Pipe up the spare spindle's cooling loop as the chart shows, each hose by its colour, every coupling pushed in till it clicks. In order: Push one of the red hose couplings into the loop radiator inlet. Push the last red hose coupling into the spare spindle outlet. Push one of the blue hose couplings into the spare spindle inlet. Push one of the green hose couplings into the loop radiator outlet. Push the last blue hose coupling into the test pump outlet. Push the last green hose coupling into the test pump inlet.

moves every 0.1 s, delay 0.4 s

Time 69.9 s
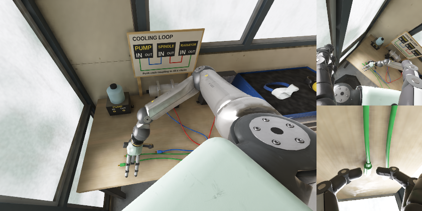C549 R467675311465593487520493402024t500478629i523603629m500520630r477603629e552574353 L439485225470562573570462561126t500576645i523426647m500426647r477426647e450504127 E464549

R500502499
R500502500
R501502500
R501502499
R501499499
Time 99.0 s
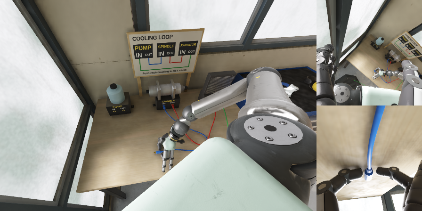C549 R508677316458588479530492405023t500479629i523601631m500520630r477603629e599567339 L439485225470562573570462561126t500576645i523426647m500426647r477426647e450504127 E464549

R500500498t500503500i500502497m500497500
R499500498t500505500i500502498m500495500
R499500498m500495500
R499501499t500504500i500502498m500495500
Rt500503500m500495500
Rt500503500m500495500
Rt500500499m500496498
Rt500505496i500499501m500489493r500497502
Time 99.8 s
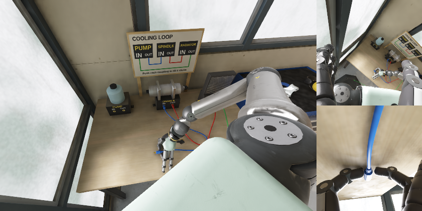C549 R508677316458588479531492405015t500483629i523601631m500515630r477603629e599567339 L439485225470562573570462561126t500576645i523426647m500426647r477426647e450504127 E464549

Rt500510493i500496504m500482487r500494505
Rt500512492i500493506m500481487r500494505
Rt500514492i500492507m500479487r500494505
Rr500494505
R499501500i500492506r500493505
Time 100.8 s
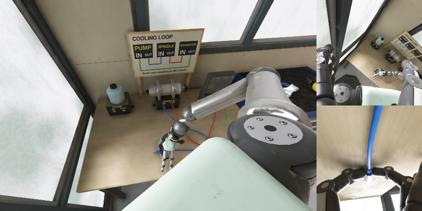C549 R508677316458588479531491405009t500485628i523600632m500511631r477591638e598567340 L439485225470562573570462561126t500576645i523426647m500426647r477426647e450504127 E464549

Rr500505496
Rr500505496
Ri500505496r500506495
Rr500509492
Ri500504496r500510492
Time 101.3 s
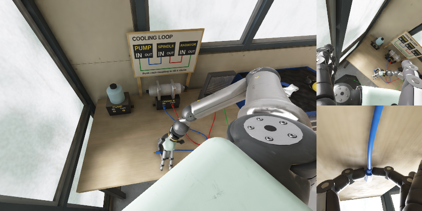C549 R508677316458588479531492405009t500485628i523600631m500512631r477590639e598567340 L439485225470562573570462561126t500576645i523426647m500426647r477426647e450504127 E464549

Ri500501499r500508494
hold
hold
hold
hold
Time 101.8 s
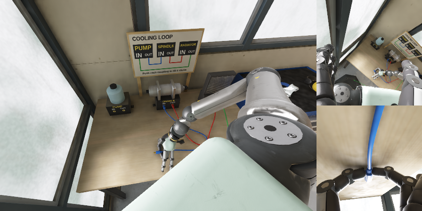C549 R508677316457588480530493405009t500485628i523605627m500512631r477601630e599567340 L439485225470562573570462561126t500576645i523426647m500426647r477426647e450504127 E464549

R500491499499500500500
R499481499
R493473502499504499500
R486470505499509499500
R472473511500514499500
R459479517500517499500
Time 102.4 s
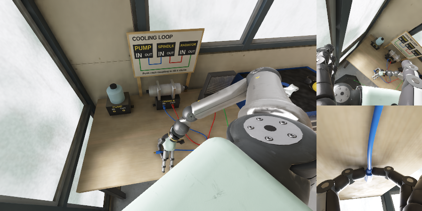C549 R508674316457588479530492405009t500485628i523605627m500511631r477602629e600566339 L439485225470562573570462561126t500576645i523426647m500426647r477426647e450504127 E464549

R450488521500519499500e460505523
R447495522500520499500e452507523
R446497523500520499500e448509520
R446497523499520499500e445507517
R447497522499521499500
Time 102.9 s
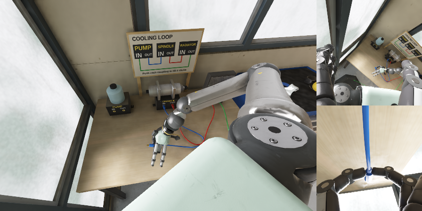C549 R494661322455589489508491401009t500485628i523605627m500511631r477602630e590565345 L439485225470562573570462561126t500576645i523426647m500426647r477426647e450504127 E464549

R447496522500521499500
R447497522500520499500
R447497522500520499500
R448497523500523499500e440503497
R452498525500527500500e441503492
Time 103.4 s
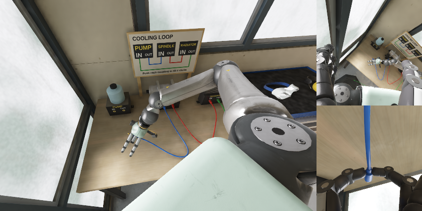C549 R465660335456590505470490405009t500485628i523605627m500511631r477602630e561569353 L439485225470562573570462561126t500576645i523426647m500426647r477426647e450504126 E464549

R473504534500529500500
R496512542499531500500
R513515542499529500500
R519514536500525500500
R518511528500519500500
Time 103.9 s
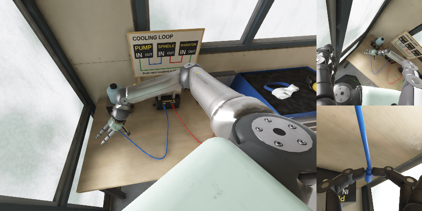C549 R438660350463590522432490428009t500485628i523605627m500511631r477602630e532572351 L439485225470562573570462561126t500576645i523426647m500426647r477426647e451504126 E464549

R514508520500513500500
R511506516500507500500
R509505513
R505502507
R502500501501500500500
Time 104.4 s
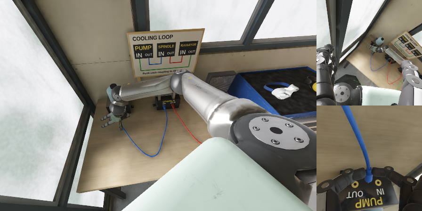C549 R443667369477591534407490465009t500485628i523605627m500511631r477602630e531577349 L439485225470562573570462561126t500576645i523426647m500426647r477426647e450504126 E464549

R501499499
hold
hold
hold
hold
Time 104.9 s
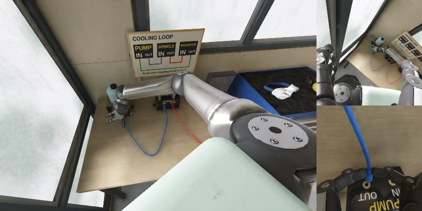C549 R446669374479591535405490469009t500485628i523605627m500511631r477602630e532577350 L439485225470562573570462561126t500576645i523426647m500426647r477426647e450504126 E464549

R501499499
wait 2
R501499500499500500500
R502498501497500499500
R502497503495501499500e495494501
R501496503494501499500
R501496504494501499500
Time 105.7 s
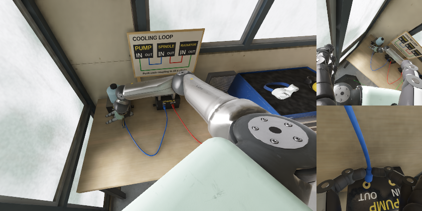C549 R447669374479591535405490469009t500485628i523605627m500511631r477602630e533577350 L439485225470562573570462561126t500576645i523426647m500426647r477426647e450504126 E464549

R501498504496501499500
R501498505
R500499505
R500499505
R500499505
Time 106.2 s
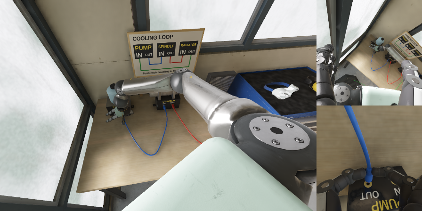C549 R447668376481595527405489472009t500485628i523605627m500511631r477602630e531575350 L439485225470562573570462561126t500576645i523426647m500426647r477426647e450504126 E464549

R500498506
R500497507
R500497507
R500497509
R499497510
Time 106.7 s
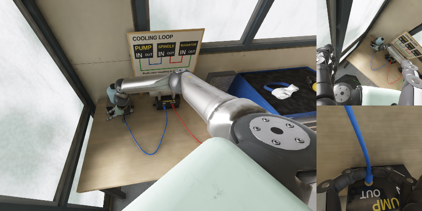C549 R447668378482595526405489472008t500485628i523605627m500511630r477602630e529575350 L439485225470562573570462561126t500576645i523426647m500426647r477426647e450504127 E464549

R499497511
R500497511
R500496512
R500496513
R500496513
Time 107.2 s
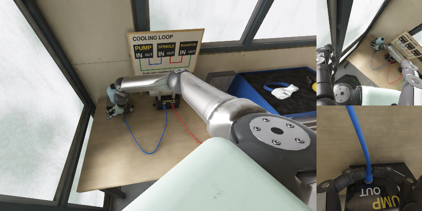C549 R446668381482595526405489472008t500485628i523605627m500511630r477602630e528574350 L439485225470562573570462561126t500576645i523426647m500426647r477426647e450504127 E464549

hold
hold
hold
hold
R501497506
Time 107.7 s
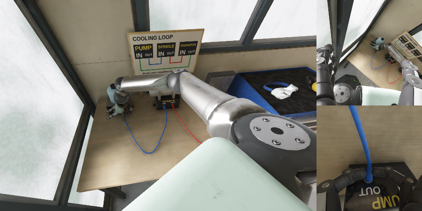C549 R446668381482595526405490471008t500485628i523605627m500511630r477602630e528575351 L439485225470562573570462560126t500576645i523426647m500426647r477426647e450504128 E464549

R502498501
R502499500
hold
hold
hold
hold
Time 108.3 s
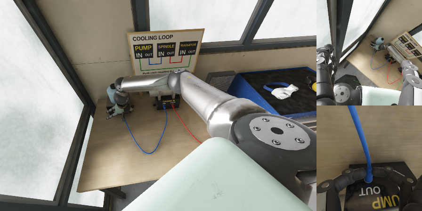C549 R446668380482595526405489472008t500485628i523605627m500511630r477602630e529575350 L439485225470562573570462561126t500576645i523426647m500426647r477426647e450504127 E464549

Rt500510494i500499501m500484489r500502498
Rt500503498m500494497r500501499
Rt500499500i500500499m500500501r500500501
Ri500501499m500501500r500501500
Rt500499500i500501499
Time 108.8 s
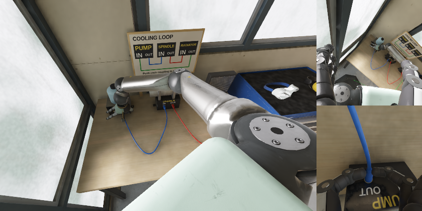C549 R446668380482595526405489472008t500485628i523604627m500511630r477602629e529575350 L439485225470562573570462561126t500576645i523426647m500426647r477426647e451504126 E464549

Rt500498500m500501500
R501499501t500496500m500503500r500499501
R501499501t500493500i500499501m500507499
Rt500495500i500498502m500508499
Rt500498501m500505500r500501499
Rm500501501
